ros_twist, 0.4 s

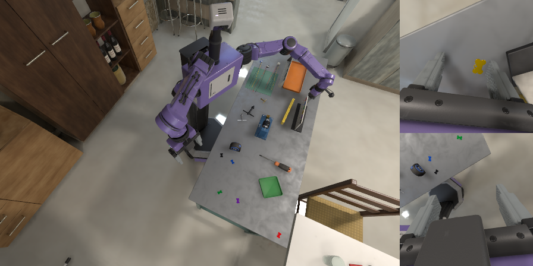R 412 -457 459, 20 8 -98, 9 -99 -7, 94. L 518 577 14, 0 0 -100, -12 -99 0, 68. Base. Camera 639 -585 1119, -35 28 -89, 64 77 -1

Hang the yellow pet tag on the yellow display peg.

right_twist: {linear: {x: 0.000, y: 0.000, z: 0.000}, angular: {x: 0.00, y: 0.00, z: 0.00}}
right_gripper: {position: 0.094}
left_twist: {linear: {x: 0.000, y: 0.000, z: -0.007}, angular: {x: 0.00, y: 0.00, z: 0.00}}
left_gripper: {position: 0.068}
cmd_vel: {linear: {x: 0.000, y: 0.000}, angular: {z: 0.000}}
